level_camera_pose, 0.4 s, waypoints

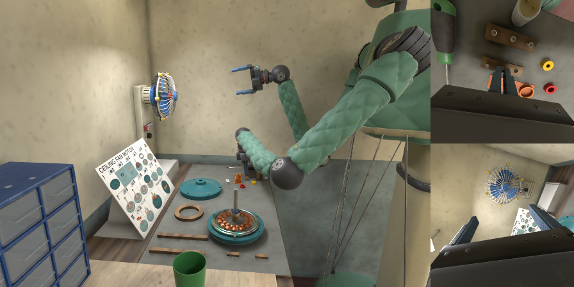R 103 56 1300, -97 17 19, 23 90 37, 110. L 169 542 1335, 10 99 0, -5 0 -100, 6. Base. Camera 1403, 0 27 96, 100 0 0
R526514575403517519523590537110 L542635584510599500495500400006 B500500500

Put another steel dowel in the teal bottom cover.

L541630582510599500494500400000
